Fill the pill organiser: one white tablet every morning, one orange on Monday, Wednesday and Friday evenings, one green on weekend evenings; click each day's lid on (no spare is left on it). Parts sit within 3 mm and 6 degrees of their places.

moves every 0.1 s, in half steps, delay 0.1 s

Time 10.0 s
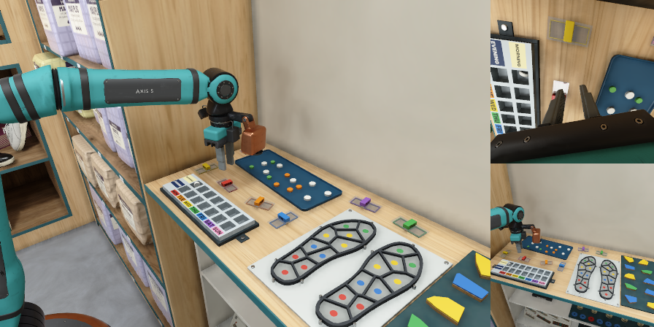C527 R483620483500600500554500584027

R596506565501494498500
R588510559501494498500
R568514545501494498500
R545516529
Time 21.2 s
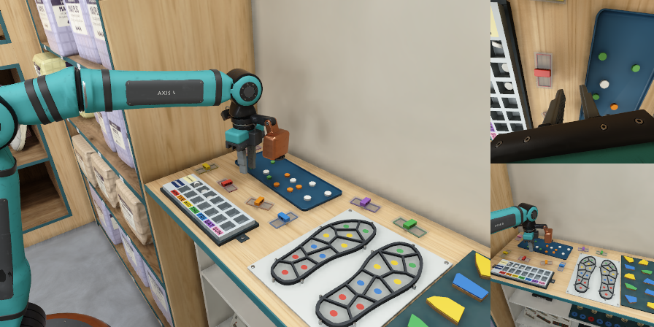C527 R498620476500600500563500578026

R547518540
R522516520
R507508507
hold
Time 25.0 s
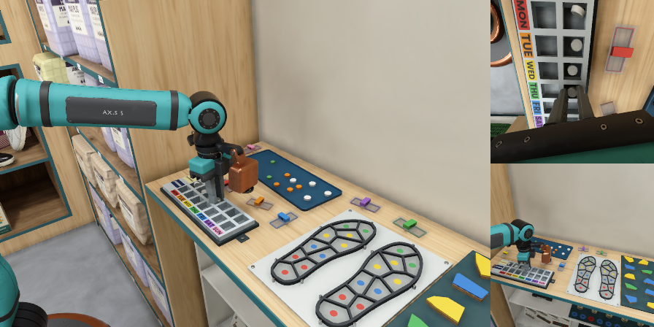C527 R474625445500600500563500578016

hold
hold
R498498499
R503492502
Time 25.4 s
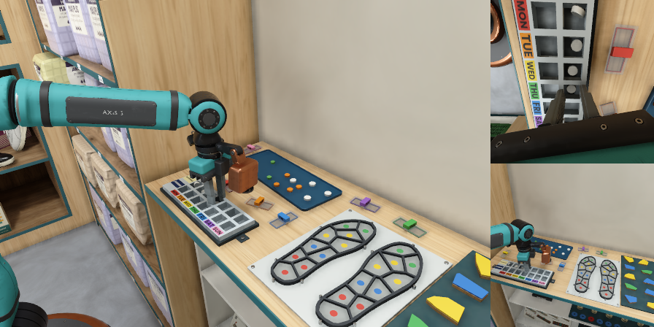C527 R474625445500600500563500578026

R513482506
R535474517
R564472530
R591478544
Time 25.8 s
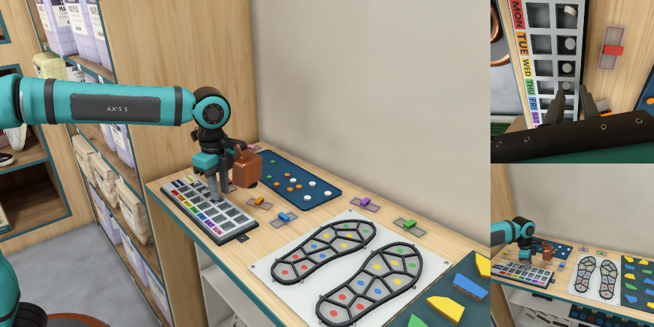C527 R479622447500600500563500578026

R605486552
R610492552
R610494552
R608498551
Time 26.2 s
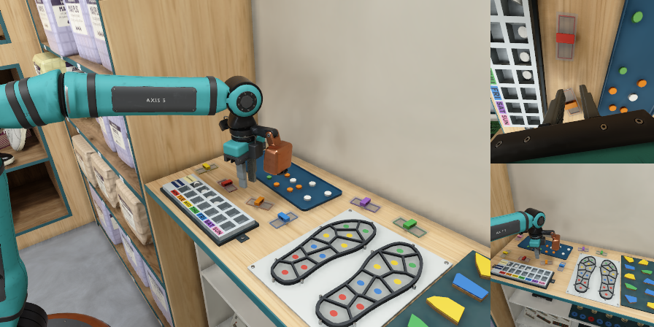C527 R499620456500600500563500578026

R610500552
R605504549
R596510545
R572514536
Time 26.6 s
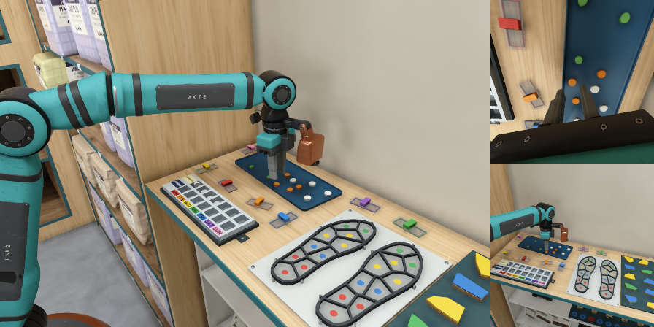C527 R518621465500600500563500578026

R546518525
R522514513
hold
hold
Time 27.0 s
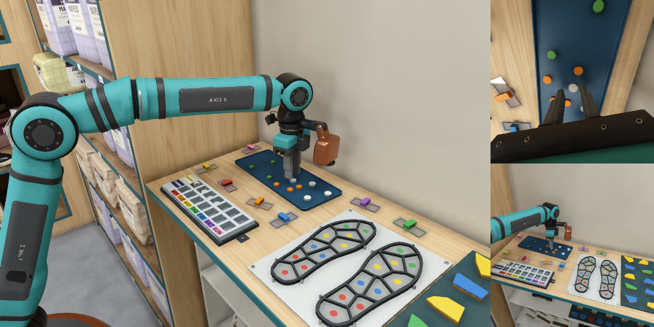C527 R525624468500600500563500578026

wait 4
R497496500
hold
hold
R497506500
R496514502
R496518502
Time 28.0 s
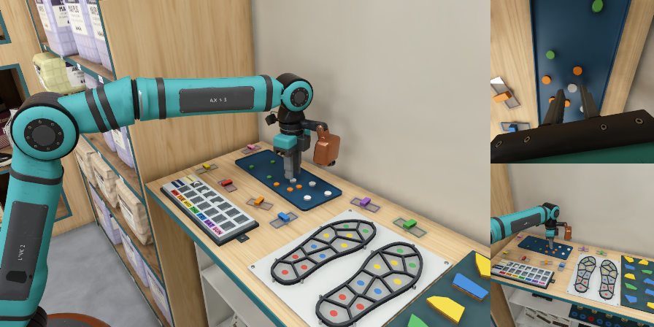C527 R525625468500600500563500578026

R497516500
R497510500
hold
hold
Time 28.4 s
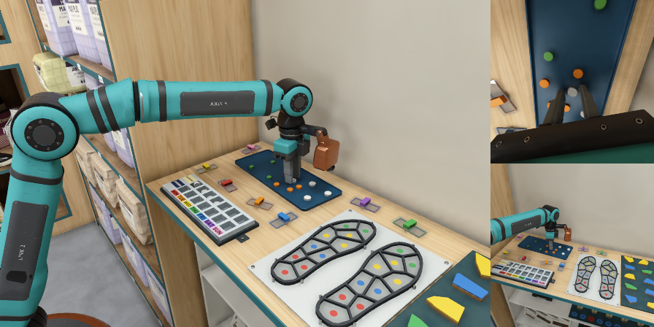C527 R525628469500600500563500578026

hold
R498498499500500500473
hold
hold
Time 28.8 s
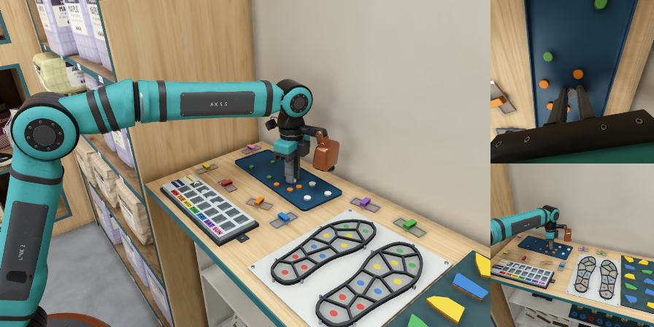C527 R525628469500600500563500578016

hold
R496488499
R491472496
R469456481
R437450458
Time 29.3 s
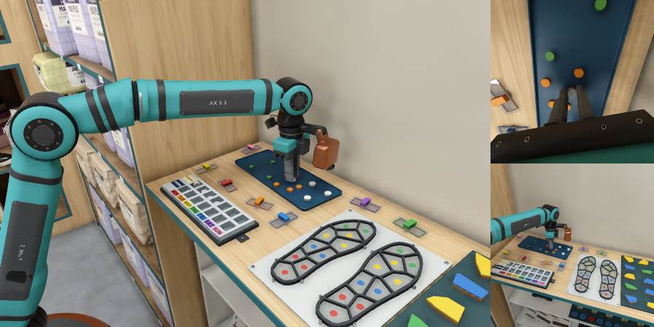C527 R523624468500600500563500578016

R407458438
R392470427
R387486424
R386496425
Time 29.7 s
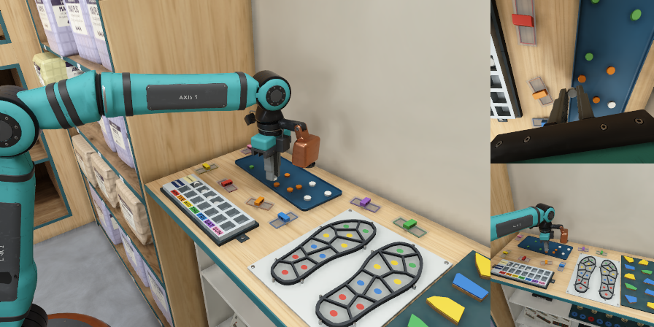C527 R506619456501600500563499578016

R386500425
R389504425
R399510432
R415518443
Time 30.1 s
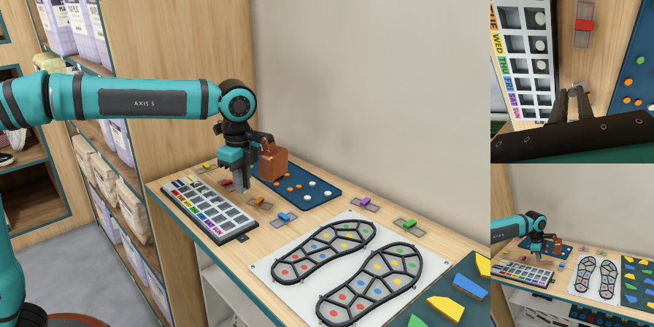C527 R486620443500600500563499578016

R441524462
R468526480
R487520494
hold
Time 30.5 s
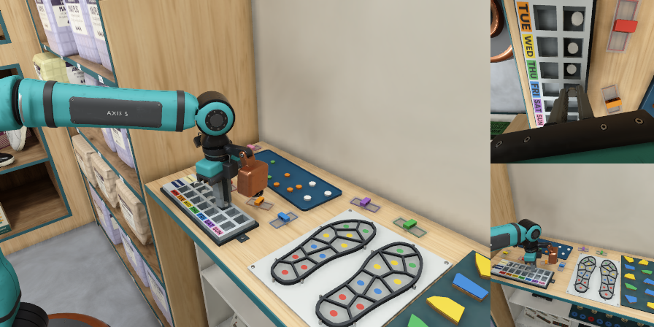C527 R479624438500600500563500578016

hold
hold
R497496500500500500511
hold
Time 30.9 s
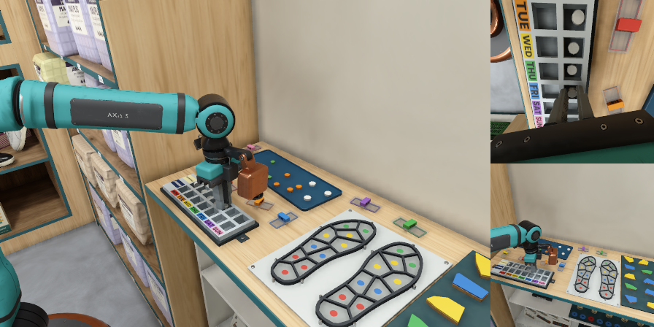C527 R479625438500600500563500578026

R498498499
hold
R500496500
R510486507
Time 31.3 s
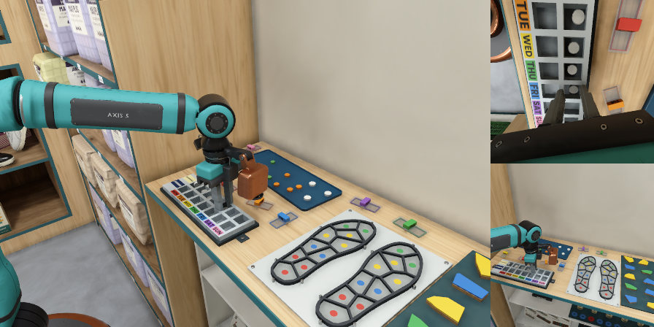C527 R479625437500600500563500578027

R527476514
R560472530
R591474541
R611482551
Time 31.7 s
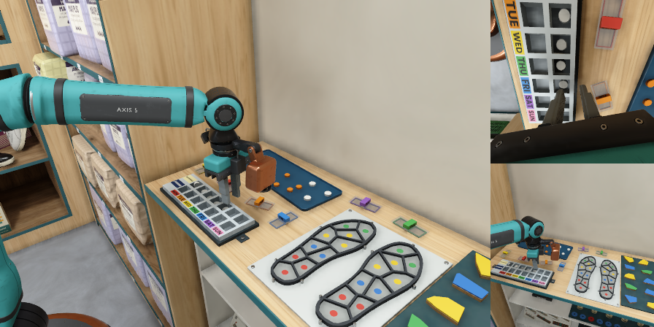C527 R488621442500600500563500578027

R620490552
R621494553
R621496553
R623498554
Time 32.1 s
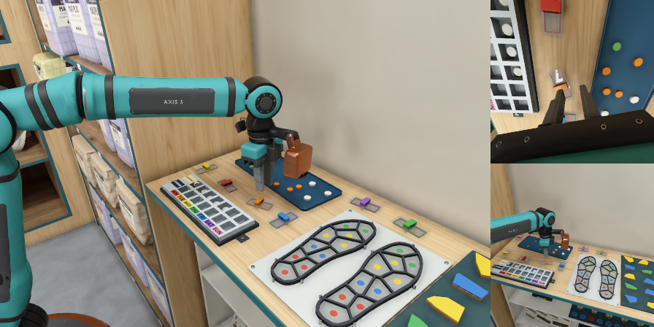C527 R510620451500600500563501578027

R619502554
R613508552
R600512545
R572516533
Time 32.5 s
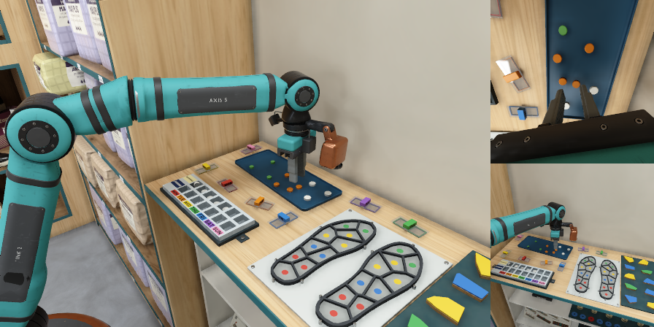C527 R531621460500600500563501578027

R544516521
R518510510
hold
hold
